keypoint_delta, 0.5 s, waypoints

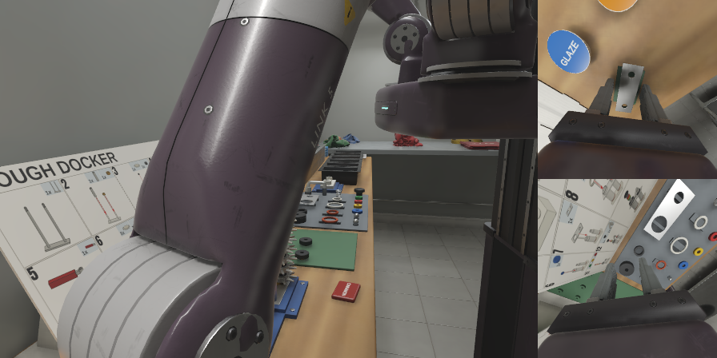R 52 158 1073, 0 100 1, 89 0 46, 41. L -41 308 129, -1 100 0, 95 0 31, 47. Base. Camera 326, 0 19 98, 100 2 0

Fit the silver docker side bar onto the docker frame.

R500500500500500500500500500 L500500499474500492526501509 B500500500
